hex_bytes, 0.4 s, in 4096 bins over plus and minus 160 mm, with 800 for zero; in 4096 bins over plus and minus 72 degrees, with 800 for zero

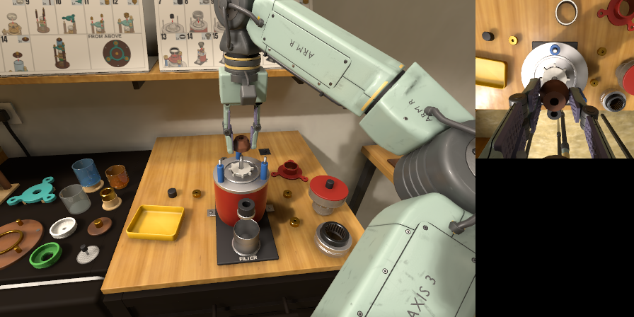R 8 254 428, 0 100 0, 99 0 11, 38. Base. Head -1 35. Camera 475, 0 57 82, 100 0 0

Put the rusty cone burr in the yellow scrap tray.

7F37887FA800800800C46800800800800800
